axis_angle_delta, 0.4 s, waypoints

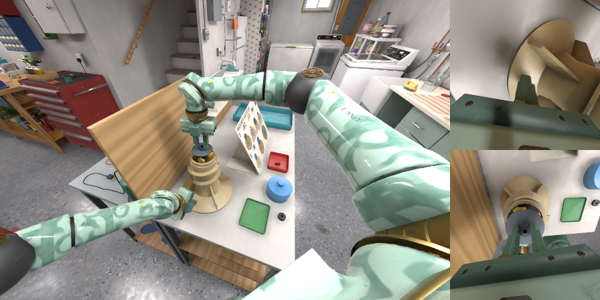R 549 -154 1095, 0 -1 -100, -62 -78 0, 23. L 492 -69 851, 32 -49 -81, 45 -67 59, 0. Base. Head -26 41. Camera 119 -38 1454, 68 -34 -65, -44 -90 0

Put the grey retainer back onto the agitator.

right position: 0.1 0.0 -2.1; gripper: 0.0
left position: 0.0 0.0 -0.2; rotation: 0.54 0.84 -0.04 0.2; gripper: 0.1
base: 0.0 0.0 0.0
